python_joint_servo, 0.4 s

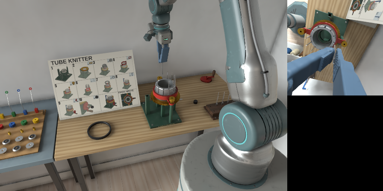R joints -25 23 101 -3 57 101, 511 214 273, 0 -5 -100, 96 28 -1, 4. Torso joints 187. Base. Camera -370 258 727, 80 4 -60, 4 -100 -3
arm.servo_j([-0.442, 0.403, 1.766, -0.060, 0.989, 1.765])
arm.gripper.move(0.004)
torso.move(0.187)
base.move(0.000, 0.000, 0.000)

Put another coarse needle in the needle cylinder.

arm.servo_j([-0.440, 0.431, 1.807, -0.054, 0.918, 1.755])
arm.gripper.move(0.000)
